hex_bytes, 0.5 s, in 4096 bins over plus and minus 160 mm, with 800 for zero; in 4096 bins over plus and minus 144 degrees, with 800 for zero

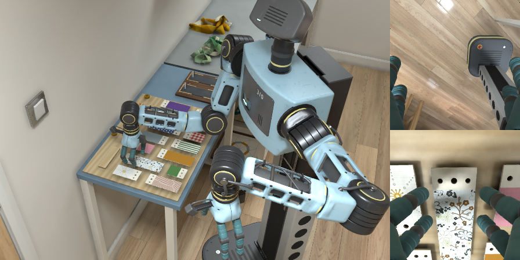R -217 1249 1224, 0 100 0, 36 0 93, 53, tips 19 -35 131, 19 34 131, -19 34 131, -19 -35 131. L 78 892 631, 0 100 0, -35 0 94, 112, tips 19 66 131, 19 -66 131, -19 -66 131, -19 66 131. Base. Camera 1288, 1 67 74, 100 -2 0

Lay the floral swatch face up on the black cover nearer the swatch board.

8027FE8908008008007E78008028008008137FB8008147FB8007F17FB800800800800800800000800800800800800800800800800800800800800800800
